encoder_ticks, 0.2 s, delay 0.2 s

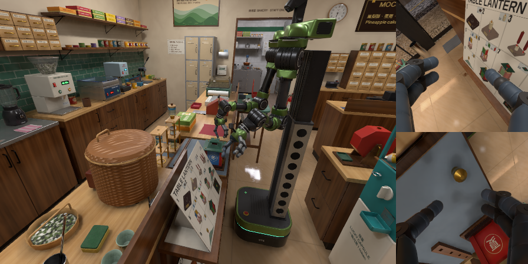R joints -39 8 91 -15 -85 -107, 428 93 981, -23 32 -92, -81 46 36, 53, tips 0 -36 146, 12 34 147, -12 34 147. L joints 60 -10 125 25 -72 52, 341 639 1161, 27 86 -44, 73 -47 -49, 65, tips 0 41 145, 12 -40 146, -12 -40 146. Torso joints 818. Base. Camera 333 1383 1611, 19 -89 -42, -98 -22 1
1605,2142,3083,1876,1082,829,53,0,-36,146,12,34,147,-12,34,147,2733,1933,3469,2337,1229,2637,65,0,41,145,12,-40,146,-12,-40,146,818,0,0,2048

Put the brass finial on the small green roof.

1541,2160,3054,1811,1067,672,53,0,-36,146,12,35,147,-12,35,147,2733,1933,3470,2337,1229,2638,64,0,41,145,12,-40,146,-12,-40,146,818,0,0,2048
